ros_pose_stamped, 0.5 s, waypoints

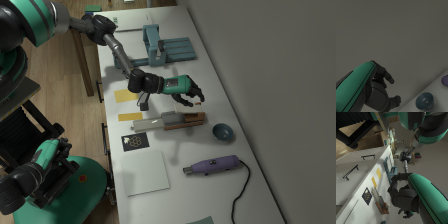R 382 -26 1087, 33 58 -74, -75 63 17, 0, tips 33 78 94, 29 110 122, 5 40 64, -10 38 59, -22 38 54. L 566 385 1052, 57 35 -75, -64 -38 -67, 18, tips 15 -23 124, 15 -69 125, 6 -44 74, -9 -40 66, -21 -39 59. Camera 776 -222 1815, -28 54 -80, 85 53 6
right_pose: {position: {x: 0.3820, y: -0.0256, z: 1.0874}, orientation: {x: -0.367, y: 0.858, z: 0.219, w: 0.285}}
right_gripper: {position: 0.0000}
right_thumb: {thumb_x: 0.0330, thumb_y: 0.0783, thumb_z: 0.0944}
right_index: {index_x: 0.0289, index_y: 0.1100, index_z: 0.1217}
right_middle: {middle_x: 0.0052, middle_y: 0.0404, middle_z: 0.0642}
right_ring: {ring_x: -0.0097, ring_y: 0.0376, ring_z: 0.0586}
right_little: {little_x: -0.0221, little_y: 0.0378, little_z: 0.0545}
left_pose: {position: {x: 0.5656, y: 0.3855, z: 1.0525}, orientation: {x: -0.813, y: 0.460, z: -0.170, w: 0.314}}
left_gripper: {position: 0.0183}
left_thumb: {thumb_x: 0.0147, thumb_y: -0.0235, thumb_z: 0.1243}
left_index: {index_x: 0.0154, index_y: -0.0695, index_z: 0.1250}
left_middle: {middle_x: 0.0065, middle_y: -0.0440, middle_z: 0.0742}
left_ring: {ring_x: -0.0095, ring_y: -0.0397, ring_z: 0.0658}
left_little: {little_x: -0.0213, little_y: -0.0394, little_z: 0.0593}

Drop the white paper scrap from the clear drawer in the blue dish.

right_pose: {position: {x: 0.3827, y: -0.0257, z: 1.0870}, orientation: {x: -0.367, y: 0.858, z: 0.219, w: 0.285}}
right_thumb: {thumb_x: 0.0331, thumb_y: 0.0784, thumb_z: 0.0944}
right_index: {index_x: 0.0291, index_y: 0.1092, index_z: 0.1217}
right_middle: {middle_x: 0.0052, middle_y: 0.0401, middle_z: 0.0645}
right_ring: {ring_x: -0.0097, ring_y: 0.0376, ring_z: 0.0584}
right_little: {little_x: -0.0219, little_y: 0.0378, little_z: 0.0545}
left_pose: {position: {x: 0.5603, y: 0.3828, z: 1.0538}, orientation: {x: -0.806, y: 0.465, z: -0.176, w: 0.321}}
left_gripper: {position: 0.0185}
left_thumb: {thumb_x: 0.0148, thumb_y: -0.0233, thumb_z: 0.1244}
left_index: {index_x: 0.0153, index_y: -0.0696, index_z: 0.1250}
left_middle: {middle_x: 0.0065, middle_y: -0.0433, middle_z: 0.0734}
left_ring: {ring_x: -0.0095, ring_y: -0.0397, ring_z: 0.0659}
left_little: {little_x: -0.0211, little_y: -0.0395, little_z: 0.0594}
